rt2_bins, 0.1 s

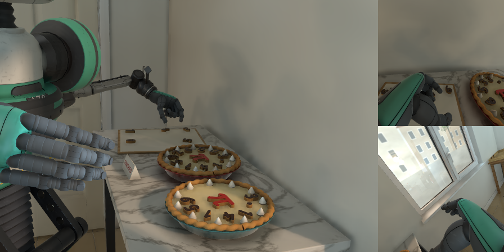R 419 -284 327, 35 85 -39, 93 -35 7, 96, tips 15 -12 123, 21 106 124, 4 106 125, -13 107 122, -28 104 102. L 152 657 106, 47 -51 -72, -73 -68 1, 30, tips 15 -16 124, 15 -78 125, 7 -44 74, -10 -40 66, -22 -39 59. Base. Camera 704 -654 473, -34 90 -27, 93 36 3

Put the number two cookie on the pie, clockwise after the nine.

0 128 128 128 128 128 128 0 128 128 128 128 128 128 128 128 128 128 128 128 128 128 128 113 145 124 130 130 152 176 128 128 128 128 128 128 128 128 128 128 128 128 128 128 128 128 128 128
